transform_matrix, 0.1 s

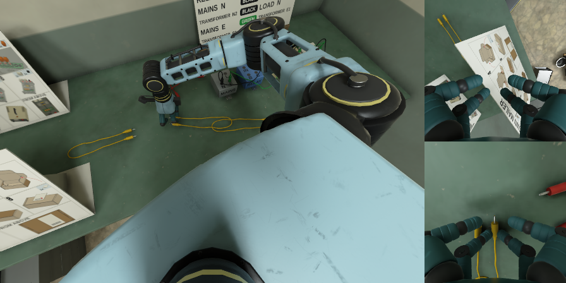R 470 -134 14, 0 0 -100, 76 -65 0, 33, tips 19 -24 109, 19 24 109, -19 10 130, -19 -12 130. L 460 332 327, -1 0 -100, -67 74 0, 32, tips 19 24 109, 19 -24 109, -19 -17 131, -19 17 131. Base. Head -40 68. Camera 97 -36 592, 29 -25 -93, -64 -76 0
right matrix: 0.654 0.757 0.000 0.470 0.757 -0.654 -0.001 -0.134 -0.001 0.001 -1.000 0.014; gripper: 0.033; thumb: 0.019 -0.024 0.109; index: 0.019 0.024 0.109; middle: -0.019 0.010 0.130; ring: -0.019 -0.012 0.130
left matrix: -0.739 -0.673 -0.005 0.460 -0.673 0.739 -0.004 0.332 0.007 0.001 -1.000 0.327; gripper: 0.032; thumb: 0.019 0.024 0.109; index: 0.019 -0.024 0.109; middle: -0.019 -0.017 0.131; ring: -0.019 0.017 0.131
base: 0.000 0.000 0.000
head: -0.700 1.180

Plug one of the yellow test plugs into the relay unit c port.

right matrix: 0.651 0.759 0.004 0.470 0.759 -0.651 0.002 -0.133 0.004 0.002 -1.000 0.018; middle: -0.019 -0.001 0.125; ring: -0.019 -0.002 0.126
left matrix: -0.739 -0.673 -0.006 0.460 -0.673 0.739 -0.004 0.332 0.007 0.001 -1.000 0.327; middle: -0.019 -0.016 0.131
